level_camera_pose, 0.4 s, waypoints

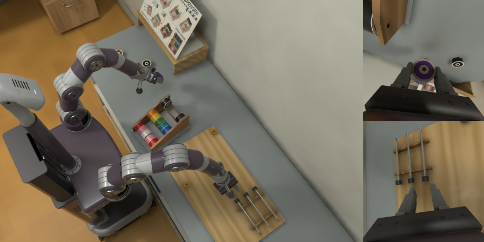R 277 1463 335, 46 85 -24, -77 26 -58, 38. L -96 1380 916, 39 84 39, -80 9 60, 55. Base. Camera 1548, 2 90 43, 100 -2 0
R569866334546585476423526442038 L476845479539584539420509560055 B500500500

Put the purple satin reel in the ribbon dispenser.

R579863313536591478419519445038 L485837467509575566401512499046
